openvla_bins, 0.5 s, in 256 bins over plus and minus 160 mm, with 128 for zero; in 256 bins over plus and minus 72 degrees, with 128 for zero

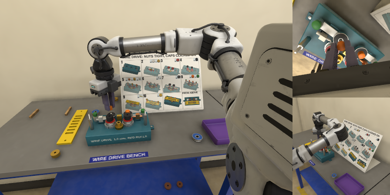R -146 34 572, 2 88 48, 55 -41 73, 17. Base. Camera 412, -1 -88 -47

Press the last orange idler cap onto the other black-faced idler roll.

129 136 131 128 128 128 0 128 128 128
